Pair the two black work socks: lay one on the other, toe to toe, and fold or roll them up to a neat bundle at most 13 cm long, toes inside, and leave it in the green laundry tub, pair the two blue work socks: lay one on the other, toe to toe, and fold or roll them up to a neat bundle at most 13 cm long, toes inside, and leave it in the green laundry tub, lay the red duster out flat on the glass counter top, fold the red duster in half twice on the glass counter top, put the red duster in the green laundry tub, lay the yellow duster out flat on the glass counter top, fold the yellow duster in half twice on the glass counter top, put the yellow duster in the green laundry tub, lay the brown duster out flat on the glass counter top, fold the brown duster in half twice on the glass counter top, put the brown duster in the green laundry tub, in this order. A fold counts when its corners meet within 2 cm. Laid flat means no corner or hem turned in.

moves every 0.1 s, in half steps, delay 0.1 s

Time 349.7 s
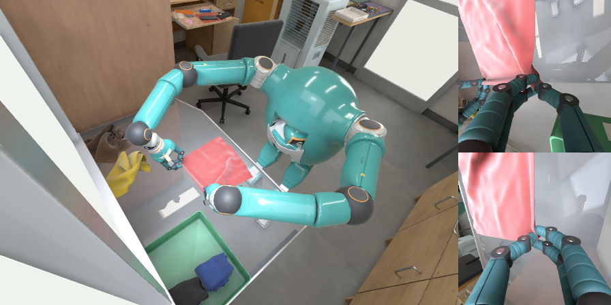C551 R472675374542588522433546441000t500497646i512507648m488502646e473617431 L504671336485590541536544418000t500503645i512498647m488499647e587611307

L500476503475516506500
L501482501479548516500
L501492499482580527500
L500500497483598534500
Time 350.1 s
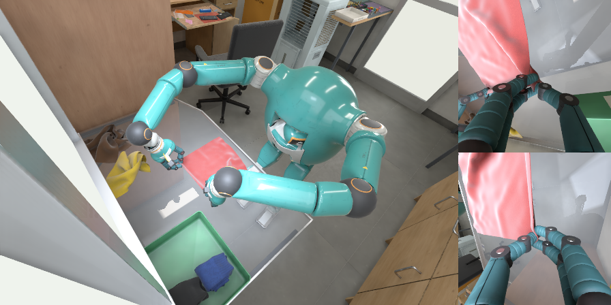C551 R472675375542588522433546441000t500497646i512507648m488502646e473617431 L504668337486594532502533406000t500503645i512498647m488499647e587608308

L501500496483602534500
L500498497483602534500
L499498499485598535500e503508497
L501500499486600534500
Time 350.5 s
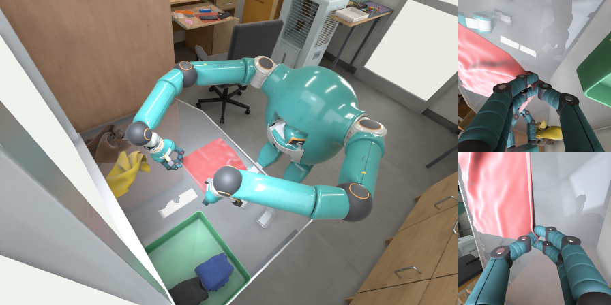C551 R471675375542588522433546441000t500497646i512507648m488502646e473617431 L504668336486594531438516423000t500503645i512498647m488499647e586611308

L501500499485600533500
L499500499485598533500
L500498500485600535500
L500500500486600534500
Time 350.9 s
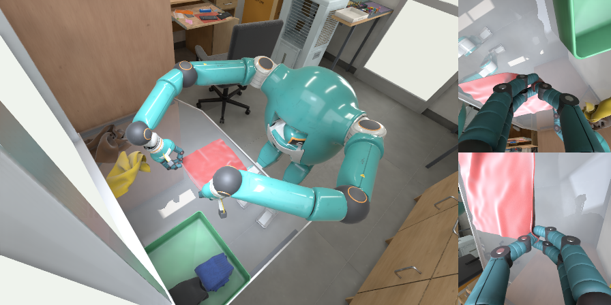C551 R471675375541588522433546441000t500497646i512507647m488502646e473617431 L504668336486594531402491485000t500503645i512498647m488499647e586614308

L500500500486592531500
L499500501492558520500
L500500503497522508500
hold
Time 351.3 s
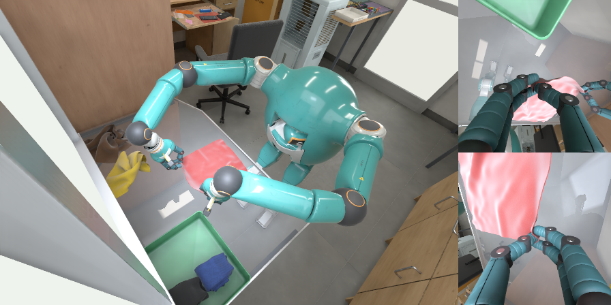C551 R471675375541588522433546441000t500497646i512507647m488502646e473617431 L504668336486594531411474538000t500503645i512499647m488498647e586617307

hold
hold
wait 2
L500500500494542514500
L500500500487582527500
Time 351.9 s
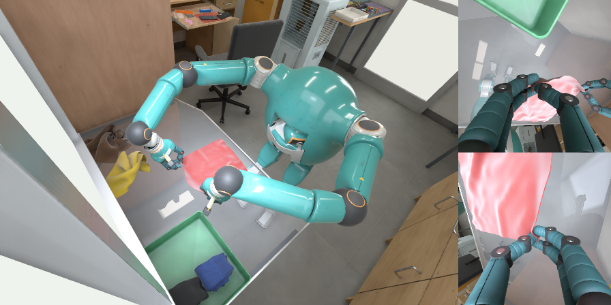C551 R471675375541588522433546441000t500497646i512506647m488502646e473617431 L504668336485594531413473541000t500503645i512499647m488498647e587617307

L500500500485598533500
L500500500486600534500e500506500
L500502500486600534500
L499500499486598534500
